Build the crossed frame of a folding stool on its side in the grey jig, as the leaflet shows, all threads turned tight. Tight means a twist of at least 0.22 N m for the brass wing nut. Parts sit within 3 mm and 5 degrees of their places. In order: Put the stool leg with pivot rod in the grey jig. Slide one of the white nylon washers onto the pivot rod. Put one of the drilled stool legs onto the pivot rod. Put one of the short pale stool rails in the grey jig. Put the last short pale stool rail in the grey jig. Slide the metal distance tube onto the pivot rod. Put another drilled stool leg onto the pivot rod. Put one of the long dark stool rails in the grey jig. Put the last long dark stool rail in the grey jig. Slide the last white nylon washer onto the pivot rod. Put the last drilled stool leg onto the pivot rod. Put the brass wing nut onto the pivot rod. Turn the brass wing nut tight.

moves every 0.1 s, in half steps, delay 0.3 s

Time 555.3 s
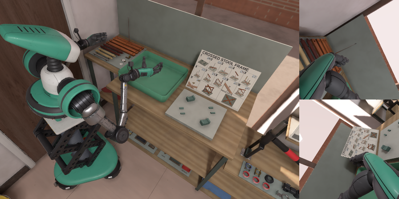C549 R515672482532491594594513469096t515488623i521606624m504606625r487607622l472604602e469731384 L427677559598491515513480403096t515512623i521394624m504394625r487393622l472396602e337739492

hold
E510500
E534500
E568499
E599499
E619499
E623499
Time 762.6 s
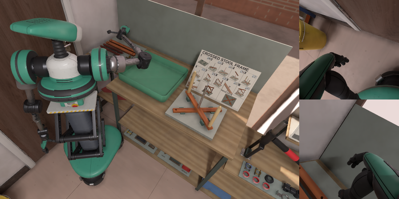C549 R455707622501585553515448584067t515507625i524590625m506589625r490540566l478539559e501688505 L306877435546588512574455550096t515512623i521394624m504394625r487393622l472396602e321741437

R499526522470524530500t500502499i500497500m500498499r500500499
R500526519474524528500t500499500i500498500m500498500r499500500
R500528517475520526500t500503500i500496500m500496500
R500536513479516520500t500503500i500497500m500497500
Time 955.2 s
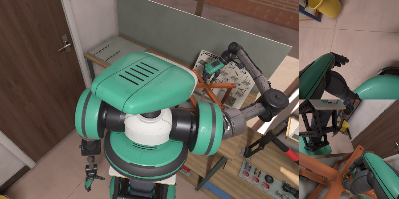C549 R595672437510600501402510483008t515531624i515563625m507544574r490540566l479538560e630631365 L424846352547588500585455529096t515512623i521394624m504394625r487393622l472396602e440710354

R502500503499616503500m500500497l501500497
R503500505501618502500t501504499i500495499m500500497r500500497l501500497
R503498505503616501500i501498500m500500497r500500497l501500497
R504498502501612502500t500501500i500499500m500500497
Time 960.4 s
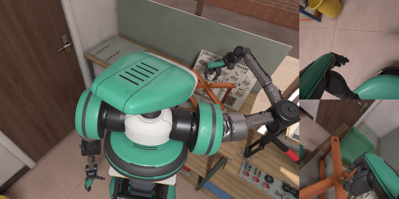C549 R595666438509600496415510552011t515529624i515564626m506544574r491541566l478539559e634631351 L424846352547588500585455529096t515512623i521394624m504394625r487393622l472396602e440710354

R499504496497432499500e480486548
R501508497497452499500
R499504498499472498500
R499502498
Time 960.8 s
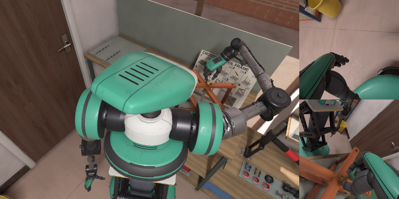C549 R595666437508600504404509473011t515529624i515564626m506544574r491541566l478539559e630628365 L424846352547588500585455529096t515512623i521394624m504394625r487393622l472396602e440710354

hold
hold
R500512500500504500500t500501500i500499499
R503522501498508501500t500502500i501496499
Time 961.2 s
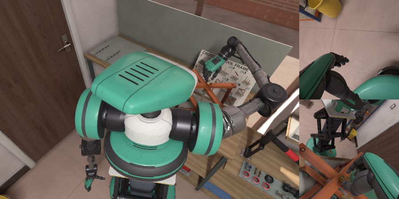C549 R595667437508600504410509457011t515529624i515564626m506544574r491541566l478539559e628627369 L424846352547588500585455529096t515512623i521394624m504394625r487393622l472396602e440710354

R504522499497512499500t500507499i501492498m500500497r500500498l501500499
R502518499500516500500t499500500i499500500m501500500r499500500l501500500
R500512500500526500500t500504499i500497499m500500499r500500499
R500506500500538500500t500498501i499504501m500500502r500500501l500500501
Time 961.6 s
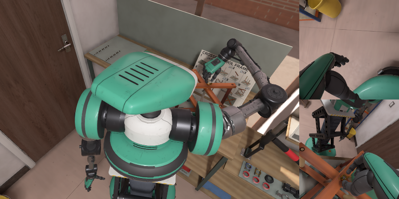C549 R595670437508600504409509459009t516529624i516563625m506544574r491541566l478539559e628628369 L424846352547588500585455529096t515512623i521394624m504394625r487393622l472396602e440710354

R501502502500560500500i499504501m500500501
R501502502501582502500t500498501
R504500502501600502500i499503501e522508426
R503500501501612502500
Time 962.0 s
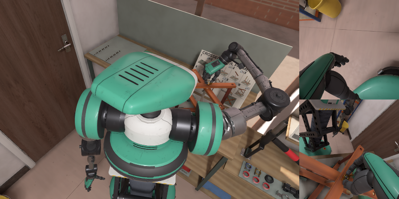C549 R595672437509600501403509477005t515532624i516560624m506544574r490541566l479539559e630629365 L424846352547588500585455529096t515512623i521394624m504394625r487393622l472396602e440710354

R503500501501616502500
R501500502501616502500
R502498503501614502500i500499500
R504500502499614503500i500498499
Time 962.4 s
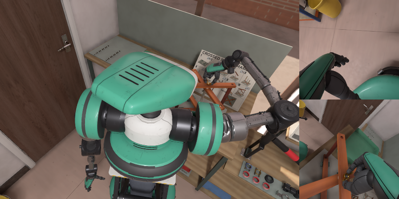C549 R596673437508600494417510555010t514530625i515565626m507544575r490541566l479539560e634632351 L424846352547588500585455529096t515512623i521394624m504394625r487393622l472396602e440710354

R503500501498614501500
R503500501500614500500i500498499
R504498502502590499500e496482529
R500500500500500500500
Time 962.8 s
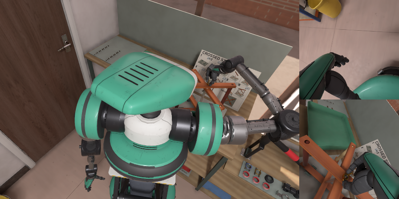C549 R596673437501600490485510598009t515530625i515564626m507544575r490541566l479539560e636634342 L424846352547588500585455529096t515512623i521394624m504394625r487393622l472396602e440710354

Rt500501500
hold
hold
hold
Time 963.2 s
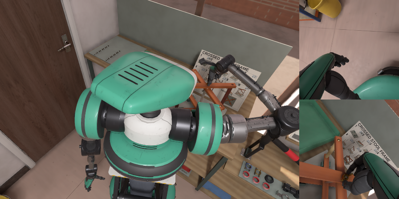C549 R596673437499600491518509598008t515530625i515563625m507544575r490541566l479539560e635632345 L424847352547588500585455529096t515512623i521394624m504394625r487393622l472396602e440710354

R498500501500502500500
R500498500500516500500
R500498500500530500500
R497500499500538500500
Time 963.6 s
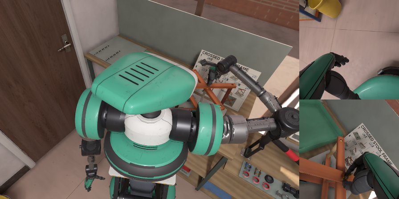C549 R596673437499600491517509598008t515531625i515563625m507544575r490541566l479539560e636633344 L424846352547588500585455529096t515512623i521394624m504394625r487393622l472396602e440710354

R497500499500540500500
R500500500500540500500
R500500500500538500500
R500500500500538500500t502500499
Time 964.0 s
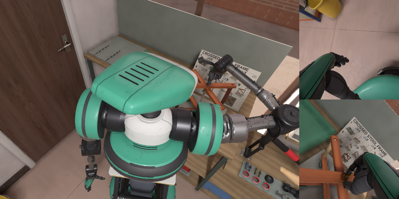C549 R595673437497600492538509592008t514531625i515563625m507544575r490541566l479539560e635632347 L424846352547588500585455529096t515512623i521394624m504394625r487393622l472396602e440710354

R500500500498540501500
R499500498498540501500
R499500498499538498500t503500500
R500500500499538498500t502502500i500497500
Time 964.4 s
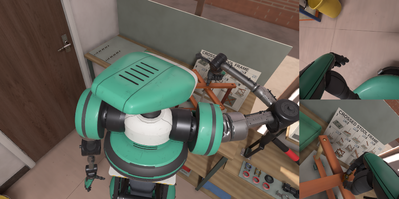C549 R596672437494600493563509577008t514530624i515563625m507544575r490541566l479539560e634630352 L424846352547588500585455529096t515512623i521394624m504394625r487393622l472396602e440710354

R500498500500536500500t502507499i501493498m500500497r500500498l500500498
R499498498500522500500t501510498i501490497r500500497
Rt501508498i501492497m500500497l501500497
R500500500498502501500t501503499i501496499m500500497r500500497
